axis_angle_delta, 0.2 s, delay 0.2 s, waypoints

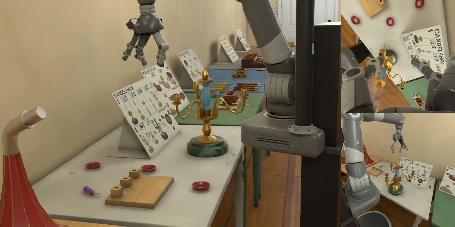R 513 172 1190, -2 -1 -100, 98 -18 -2, 69, tips 0 -47 176, 30 125 157, 0 45 178, -30 124 157. Base. Camera -502 1434 1374, 58 -78 -24, -81 -59 -5

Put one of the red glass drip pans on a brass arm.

position: 2.0 5.2 -3.3; rotation: 0.07 -0.06 1.00 8.1; gripper: 6.9; thumb: 0.0 0.0 0.0; index: 0.0 0.0 0.0; middle: 0.0 0.0 0.0; ring: 0.0 0.0 0.0
base: 0.0 0.0 0.0
